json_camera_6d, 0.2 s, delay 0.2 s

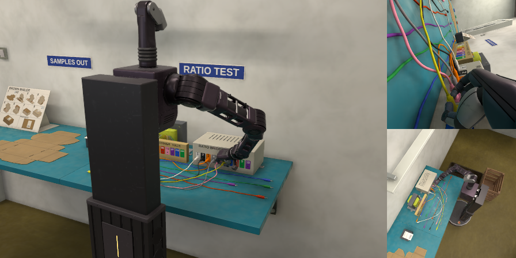R 147 178 1731, 7 61 79, -87 -34 34, 1, tips 15 29 91, 15 49 92, 5 38 53, -9 36 47, -18 35 43. Base. Camera 724, 0 -95 -30
{"arm": {"position": [0.147, 0.178, 1.731], "rotation": [-0.479, 0.716, -0.508, -0.875, -0.342, 0.343], "gripper": 0.001, "thumb": [0.015, 0.029, 0.091], "index": [0.015, 0.049, 0.092], "middle": [0.005, 0.038, 0.053], "ring": [-0.009, 0.036, 0.047], "little": [-0.018, 0.035, 0.043]}, "base": [0.000, 0.000, 0.000]}

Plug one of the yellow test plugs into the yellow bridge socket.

{"arm": {"position": [0.154, 0.177, 1.740], "rotation": [-0.482, 0.716, -0.505, -0.873, -0.343, 0.347], "gripper": 0.000, "thumb": [0.019, 0.055, 0.071], "index": [0.021, 0.025, 0.072], "middle": [0.005, 0.037, 0.053], "ring": [-0.009, 0.036, 0.047], "little": [-0.018, 0.034, 0.043]}, "base": [0.000, 0.000, 0.000]}
